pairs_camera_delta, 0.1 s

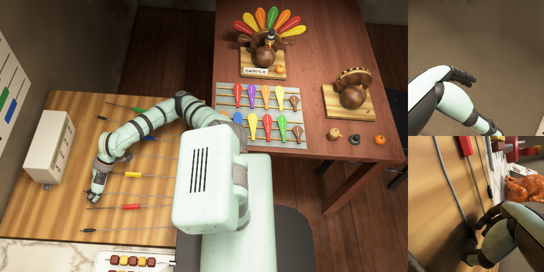R -372 186 1116, -56 42 71, -3 85 -52, 12, tips 14 22 91, 14 57 92, 5 37 63. L -338 261 555, -65 -44 62, 76 -30 58, 81, tips 13 10 103, 18 -89 104, 3 -89 105. Base. Camera 1069, 5 -52 -85

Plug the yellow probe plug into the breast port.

R: position x=+0 y=+3 z=+5 grip=-1 thumb thumb_x=+0 thumb_y=+0 thumb_z=-1 index index_x=+0 index_y=+0 index_z=+0 middle middle_x=+0 middle_y=+0 middle_z=+0 | L: position x=+0 y=+0 z=+0 | base forward=+0 left=+0 turn_left=+0.0
